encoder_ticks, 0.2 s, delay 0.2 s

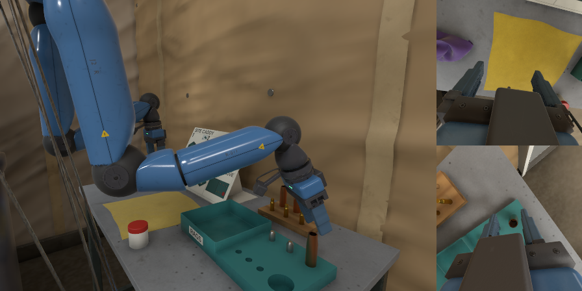R joints 27 1 106 0 -82 1, 484 -420 133, 38 -20 -90, -47 -88 0, 44. L joints 0 -8 127 0 -114 0, 381 216 171, 9 0 -100, 0 -100 0, 94. Torso joints 773. Base. Camera -5 -685 399, 60 78 -18, 79 -61 0
2351,2059,3258,2043,1115,2062,44,2048,1958,3492,2048,750,2049,94,773,0,0,2048

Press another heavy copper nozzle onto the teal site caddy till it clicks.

2239,2136,3194,2029,1098,2082,44,2048,1957,3492,2048,750,2048,94,773,0,0,2048
